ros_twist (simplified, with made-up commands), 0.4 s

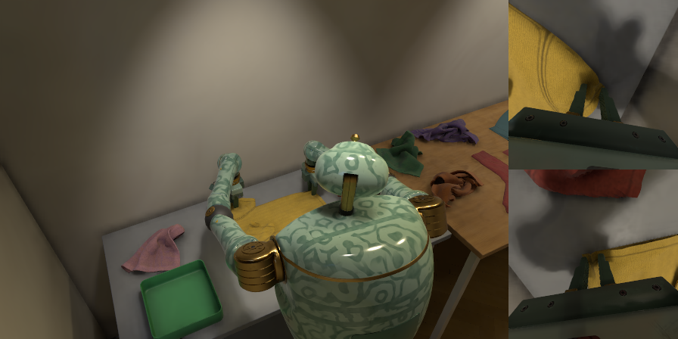R 612 -147 14, 0 0 -100, -99 -12 0, 18. L 658 179 15, 0 0 -100, 99 12 0, 24. Base. Camera -484 381 1152, 74 -19 -64, -30 -95 -6

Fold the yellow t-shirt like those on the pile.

right_twist: {linear: {x: -0.009, y: -0.001, z: 0.000}, angular: {x: 0.00, y: 0.00, z: 0.00}}
right_gripper: {position: 0.012}
left_twist: {linear: {x: -0.013, y: 0.000, z: 0.000}, angular: {x: 0.00, y: 0.00, z: 0.00}}
left_gripper: {position: 0.015}
cmd_vel: {linear: {x: 0.000, y: 0.000}, angular: {z: 0.000}}
